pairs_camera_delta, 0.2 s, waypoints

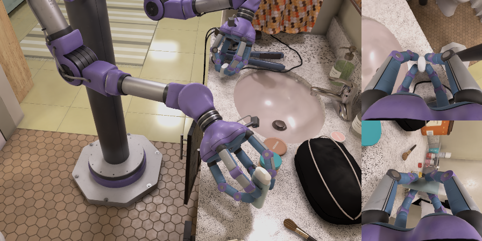R 173 154 678, 51 77 -37, -47 -11 -87, 32, tips 0 -26 178, 25 0 178, -1 26 178, -26 0 178. L 158 -186 1089, -34 92 19, -89 -26 -37, 29, tips 0 24 178, 24 0 179, 1 -25 178, -24 0 179. Camera 674, 2 -72 -70

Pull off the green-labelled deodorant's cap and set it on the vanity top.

R: position x=-1 y=+21 z=+18 rotation rx=+1.0 ry=+2.8 rz=+1.2 grip=-15 thumb thumb_x=+0 thumb_y=+5 thumb_z=-3 index index_x=-6 index_y=+5 index_z=-3 middle middle_x=+3 middle_y=-7 middle_z=-3 ring ring_x=+9 ring_y=-6 ring_z=-4 | L: position x=+0 y=+11 z=+11 rotation rx=+0.1 ry=+0.1 rz=-0.2 grip=-16 thumb thumb_x=+0 thumb_y=-6 thumb_z=-3 index index_x=-11 index_y=+5 index_z=-5 middle middle_x=-4 middle_y=+9 middle_z=-4 ring ring_x=+10 ring_y=-5 ring_z=-5
